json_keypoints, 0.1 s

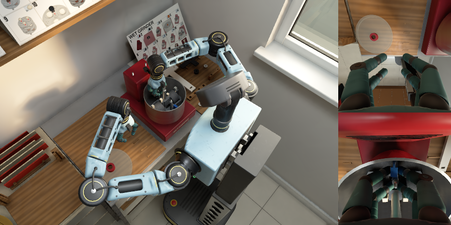R 465 -120 184, 3 -2 -100, -10 -99 2, 6, tips 19 -11 131, 19 11 130, -19 7 129, -19 -7 129. L 376 189 278, 0 0 -100, -9 -100 0, 31, tips 19 24 131, 19 -23 131, -19 -23 131, -19 23 131. Base. Camera -90 482 1311, 32 -41 -85, -78 -63 1
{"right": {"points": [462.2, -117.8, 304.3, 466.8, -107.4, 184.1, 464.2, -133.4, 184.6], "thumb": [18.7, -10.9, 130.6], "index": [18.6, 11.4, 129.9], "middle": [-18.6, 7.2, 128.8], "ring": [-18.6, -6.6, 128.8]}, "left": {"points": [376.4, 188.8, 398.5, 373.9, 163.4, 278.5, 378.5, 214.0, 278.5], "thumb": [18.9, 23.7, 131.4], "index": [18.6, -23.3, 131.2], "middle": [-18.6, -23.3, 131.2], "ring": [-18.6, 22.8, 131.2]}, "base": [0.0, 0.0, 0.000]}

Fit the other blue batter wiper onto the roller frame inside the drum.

{"right": {"points": [462.4, -117.7, 318.9, 466.6, -110.3, 198.7, 464.6, -130.2, 199.1], "thumb": [18.7, -8.3, 130.0], "index": [18.6, 6.6, 128.5], "middle": [-18.6, 5.5, 128.0], "ring": [-18.6, -6.0, 129.1]}, "left": {"points": [376.5, 188.7, 398.4, 373.9, 163.5, 278.4, 378.5, 213.9, 278.5], "index": [18.6, -23.7, 131.3], "middle": [-18.6, -23.7, 131.3], "ring": [-18.6, 22.9, 131.3]}}
